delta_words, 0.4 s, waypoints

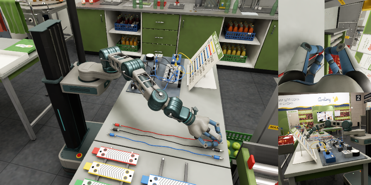R 352 695 593, 80 57 -19, 23 -58 -78, 14, tips 0 -20 156, 14 0 154, 0 12 154, -20 0 156. Base. Camera 1584, 0 59 81, 100 1 0

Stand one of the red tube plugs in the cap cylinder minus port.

R left 1 up 12 away 1 close 2t500503499i501500501m500501501r506500497 B500500500
